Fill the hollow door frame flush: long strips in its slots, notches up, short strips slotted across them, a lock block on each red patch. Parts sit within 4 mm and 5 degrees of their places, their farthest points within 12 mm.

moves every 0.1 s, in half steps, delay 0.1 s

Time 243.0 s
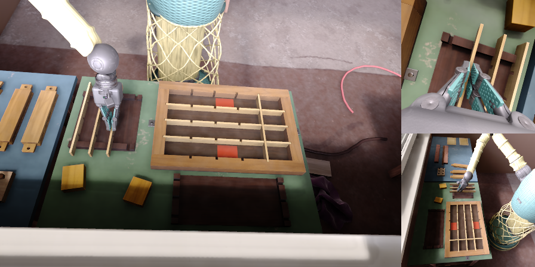C560 R442697367500593463400500500006e366568443

R514454501
R527460500
R540468500
R554480498
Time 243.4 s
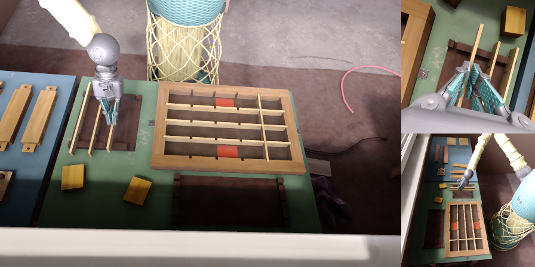C560 R444689368500593463400500500006e367563445

R565490499
R579496500
R589498499
R599498499499500498500
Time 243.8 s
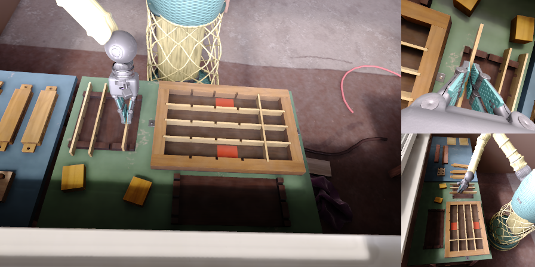C560 R459686367500593463400500500006e378559438

R605500499
R605500499
R605500499
R605498499499500498500
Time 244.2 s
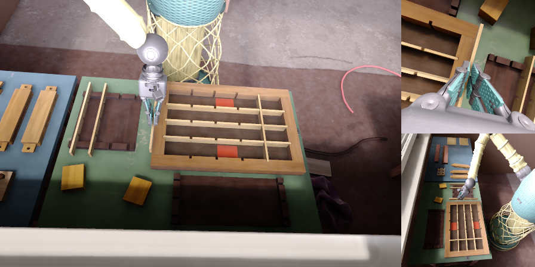C560 R481686367500593463400500501006e397556427

R603500500
R605500499
R605500499
R604498497
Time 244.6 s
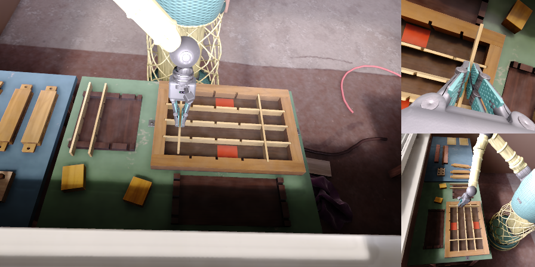C560 R503685367500593463400501501006e418554418

R602498499497500500500
R603500500
R603500500
R599504499
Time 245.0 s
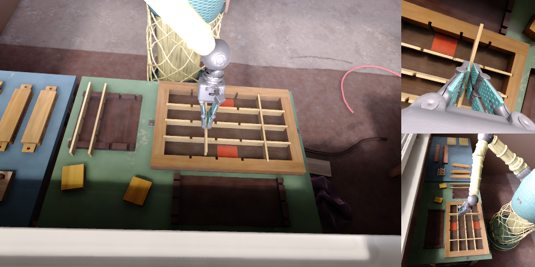C560 R526685367500592462400500501006e438555413

R591506498
R579510500499498498500
R569512501
R555512500
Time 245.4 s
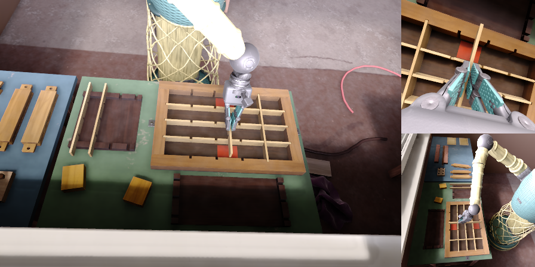C560 R545687367500592462400500501006e455559410

R541512499
R526508499
R516504500
R507502502
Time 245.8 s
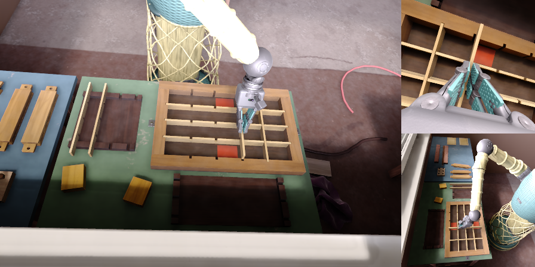C560 R555689366500592461400501500006e463562409

hold
hold
hold
hold
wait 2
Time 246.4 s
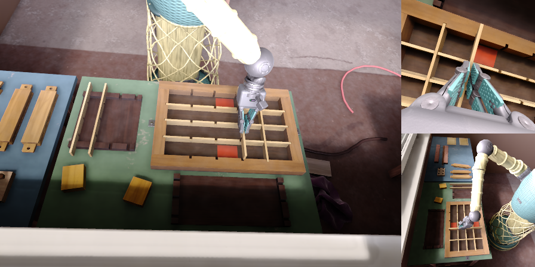C560 R556690367501592461400501500006e464562408

R499500498
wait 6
R501502502
R501504502
R501508502
